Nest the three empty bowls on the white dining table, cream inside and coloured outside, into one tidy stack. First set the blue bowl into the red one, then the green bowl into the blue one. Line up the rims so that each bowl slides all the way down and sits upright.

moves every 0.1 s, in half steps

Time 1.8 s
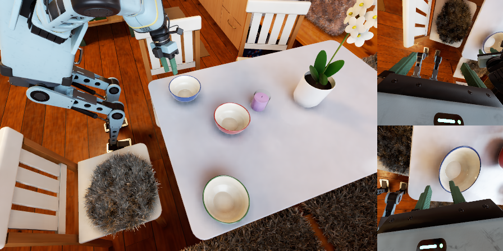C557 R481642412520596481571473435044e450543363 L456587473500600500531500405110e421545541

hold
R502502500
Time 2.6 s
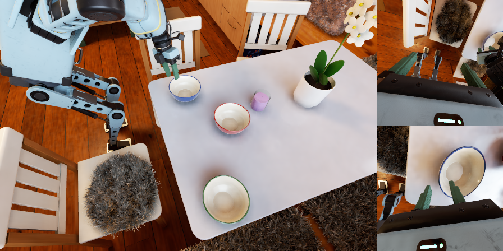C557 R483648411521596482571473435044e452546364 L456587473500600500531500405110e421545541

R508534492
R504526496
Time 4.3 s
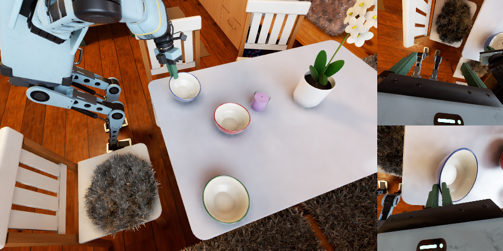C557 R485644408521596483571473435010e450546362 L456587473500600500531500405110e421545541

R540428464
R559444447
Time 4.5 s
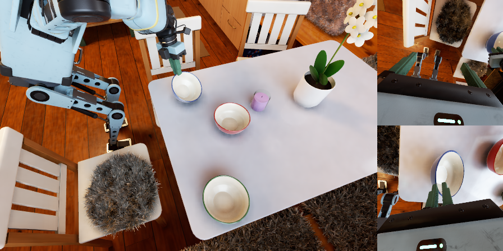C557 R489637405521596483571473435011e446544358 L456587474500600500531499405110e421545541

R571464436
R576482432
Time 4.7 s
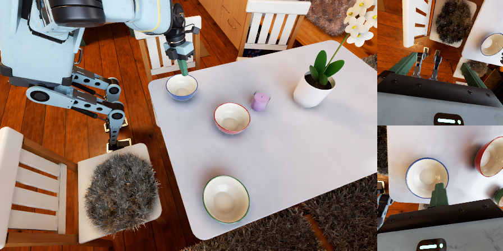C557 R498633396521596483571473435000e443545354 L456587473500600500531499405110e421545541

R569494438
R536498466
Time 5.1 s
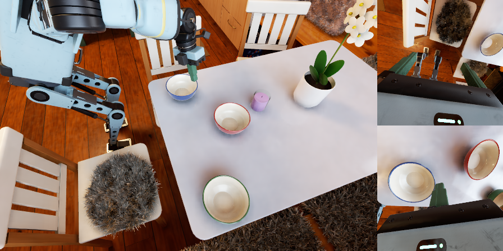C557 R505632390521596482571473435000e443547352 L456587473500600500531500405110e421545541

R496500502500500500540
R485500513500500500540
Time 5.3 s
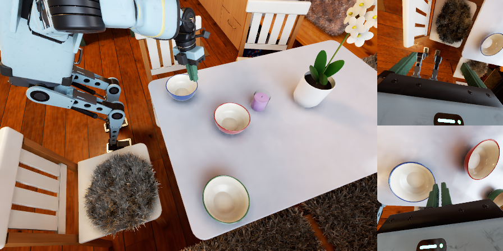C557 R505632390521596482571473435015e443547352 L456587473500600500531500405110e421545541

R469500528500500500537
R448500547
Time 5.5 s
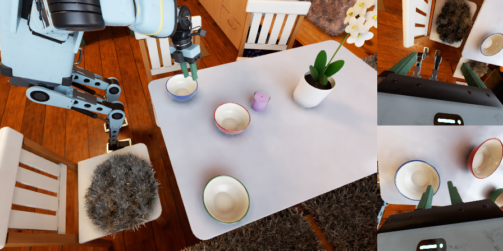C557 R501632394521596482571473435043e443546352 L456587473500600500531500405110e421545541

R431504560
R422508568
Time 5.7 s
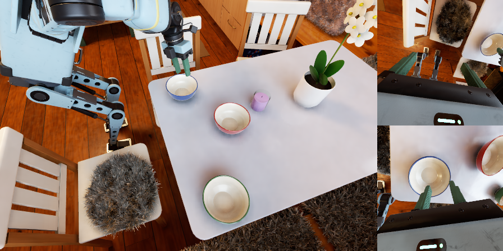C557 R492633401521596482571473435044e443544354 L456587473500600500531500405110e421545541

R422514568
R429528562
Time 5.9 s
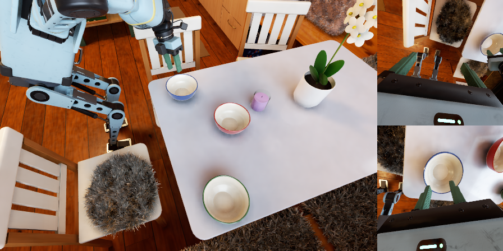C557 R484635409521596482571473435044e445541358 L456587473500600500531500405110e421545541

R445540549e532510534
R468544530e531532514
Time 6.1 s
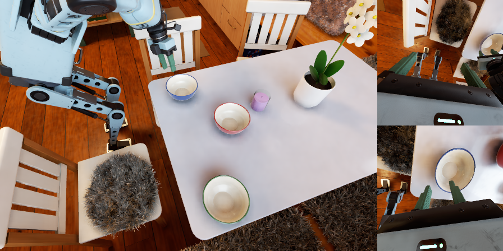C557 R478639414521596482571473435044e448541363 L456587474500600500531500405110e421545541

R488540509e522532503
R498524500
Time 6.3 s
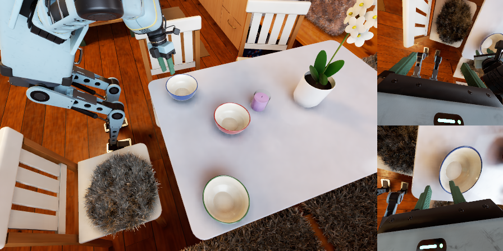C557 R478643414520596482571473435044e451545363 L456587473500600500531500405110e421545541

hold
hold
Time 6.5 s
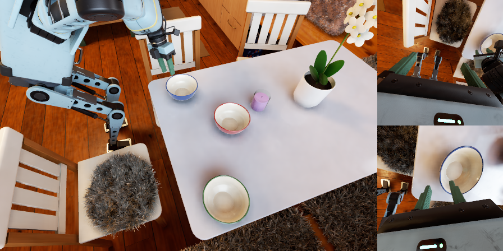C557 R478644414520596482571473435044e451546363 L456587474500600500531500405110e421545541

hold
R506512496
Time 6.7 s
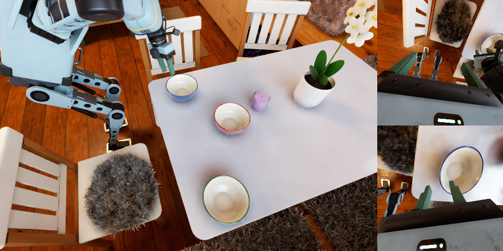C557 R478644414520596483571473435044e451546363 L456587473500600500531500405110e421545541

R510526493500498498500
R510534493
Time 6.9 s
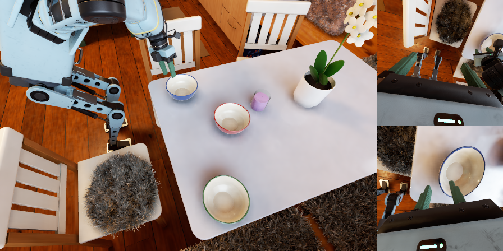C557 R479647413521596483572473436044e452547364 L456587473500600500531500405110e421545541

R510534493
R508528496
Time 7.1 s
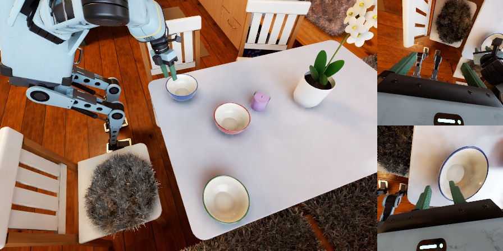C557 R480651413521596482572473436044e454549364 L456587473500600500531500405110e421545541

R504520496
R502510498
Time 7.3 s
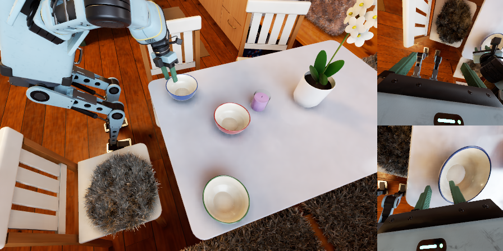C557 R480653412521596482572472436044e454550365 L456587473500600500531500405110e421545541

hold
hold
R500500500500500500460
R500500500500500500460
R500500500500500500460
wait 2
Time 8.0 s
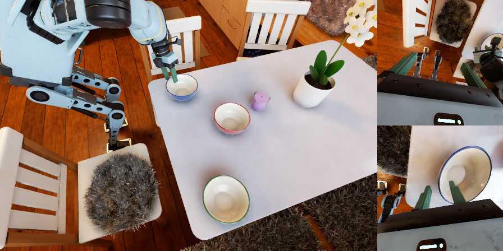C557 R480653412521596482572472436044e455550365 L456587473500600500531500405110e421545541

hold
R500500500500500500461
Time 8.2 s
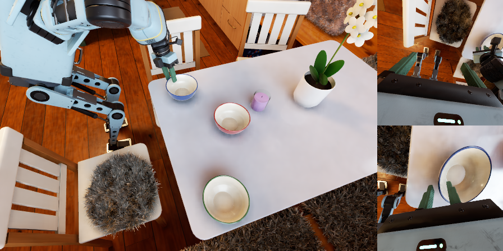C557 R480653412521596482572472436025e455550365 L456587473500600500531500405110e421545541

hold
hold
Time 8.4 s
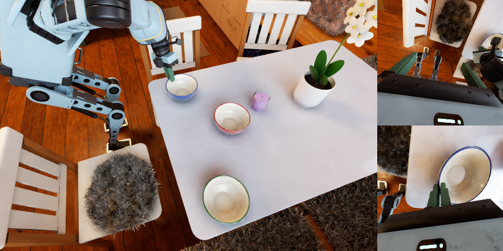C557 R481653412521596482572472436005e455550365 L456587473500600500531500405110e421545541

hold
hold
hold
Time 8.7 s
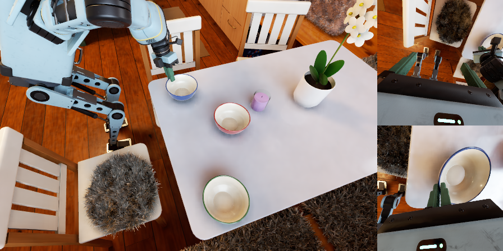C557 R481653412522596482572472436005e455550365 L456587473500600500531500405110e421545541

R498484500
R500462498
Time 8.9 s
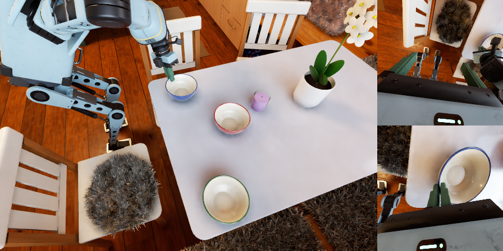C557 R480653412521596482572472436005e454550364 L456587473500600500531500405110e421545541

R513436489
R525422479
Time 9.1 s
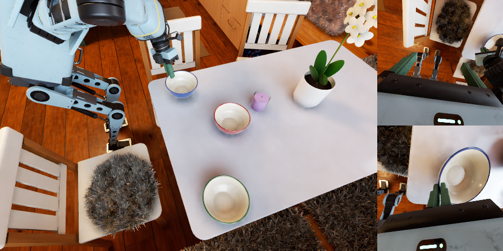C557 R481645411521596483572473436005e451547361 L456587473500600500531500405110e421545541

R546426459498500500500
R563442443
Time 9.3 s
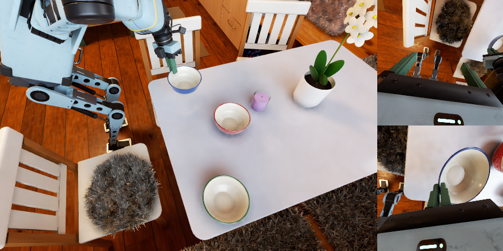C557 R486637407521596483572473436005e446545357 L456587474500600500531499405110e421545541

R574464432
R578482430
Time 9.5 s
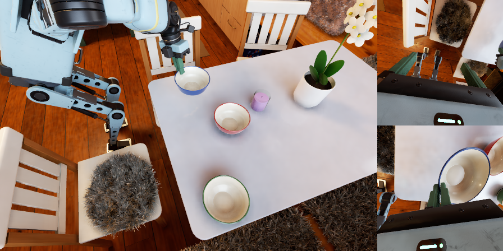C557 R494633400520596483572474436005e443546353 L456587473500600500531499405110e421545541

R582490430
R582496428
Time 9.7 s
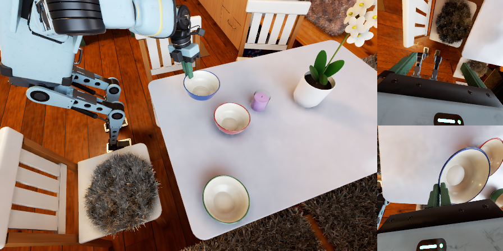C557 R503632392520596483572473436005e443548351 L456587473500600500531499405110e421545541

R582500428
R580504430500502498500
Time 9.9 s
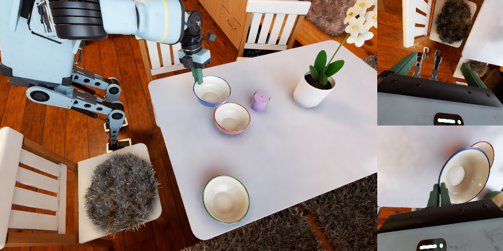C557 R512632384520596483572473436005e444551350 L456587473500600500531499405110e421545541

R575506436
R565508442
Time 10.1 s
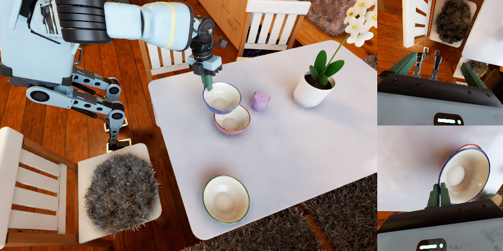C557 R520633376520597483571474435005e446553351 L456587473500600500531500405110e421545541

R550508457
R533506472
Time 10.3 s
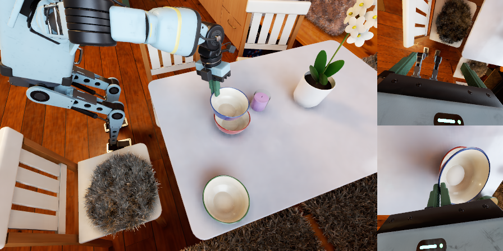C557 R526634371520596483571474435005e448555352 L456587473500600500531500405110e421545541

R517502489
hold
